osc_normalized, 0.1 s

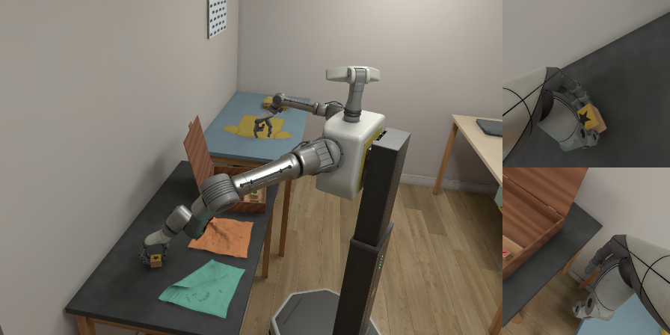R 696 -456 195, -14 5 -99, 83 55 -9, 34, tips 13 16 134, 16 85 135, 7 47 80, -11 43 71. L 587 558 31, 0 0 -100, -76 -65 -1, 39, tips 14 -22 134, 25 -77 135, 6 -78 135, -12 -76 132. Base. Camera -367 1445 1118, 45 -76 -46, -85 -53 4

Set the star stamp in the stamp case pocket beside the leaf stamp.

[0.000, 0.000, 0.000, 0.000, 0.000, 0.000, 0.34, 0.000, 0.000, 0.000, 0.000, 0.000, 0.000, 0.000, 0.000, 0.000, 0.000, 0.000, 0.000, 0.000, 0.000, 0.037, 0.000, 0.000, 0.000, 0.55, 0.000, 0.000, 0.000, 0.000, 0.000, 0.000, 0.000, 0.000, 0.000, 0.000, 0.000, 0.000, 0.000, 0.000, 0.000]
